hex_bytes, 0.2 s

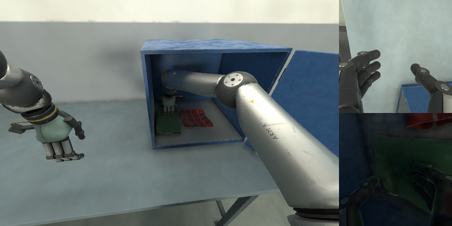R -11 432 689, -6 84 54, 10 54 -83, 64, tips 0 -42 145, 23 40 147, 0 40 147, -23 41 147. L -316 325 267, -2 98 18, -14 -18 97, 56, tips 0 38 145, 23 -36 147, 0 -36 147, -23 -36 147. Base. Head -8 35. Camera 510, 0 58 82, 100 0 0

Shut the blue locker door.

8017D07E78188057FC79F80080C8038007F28028008008008008008008008008008008008008E6800800800800800800800800800800800800800800800800800
